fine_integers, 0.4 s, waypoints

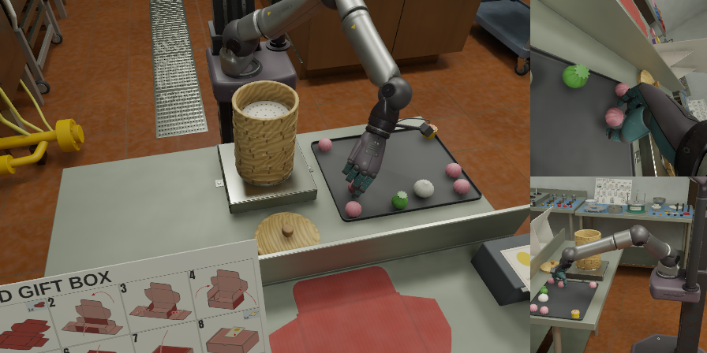R 635 197 26, -12 -21 -97, 87 -50 0, 32, tips 15 14 125, 15 79 126, 6 44 74, -10 40 66, -21 39 60. Base. Camera 1258 -171 775, -68 14 -72, 21 98 0
63477,19739,2602,25982,15039,-3220,3247,1515,1399,12480,1521,7938,12552,620,4355,7418,-960,4003,6644,-2121,3915,5989,0,0,0

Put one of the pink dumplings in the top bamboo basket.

63485,19746,2622,25984,15036,-3218,541,1517,2461,12492,1514,6858,12569,622,4358,7448,-967,4042,6631,-2100,3949,5974,17,0,2
